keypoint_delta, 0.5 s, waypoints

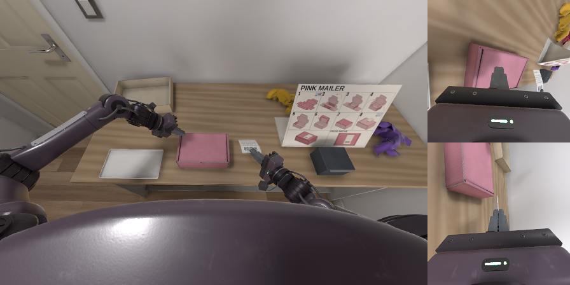R 162 549 269, -49 32 81, 0 -93 37, 0. L -146 570 378, 58 80 17, 78 -60 16, 0. Base. Head 0 60. Camera 1552, 0 87 50, 100 0 0

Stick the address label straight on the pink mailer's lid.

R312499532502497502502505499 L499501501503497500496502498 B500500500
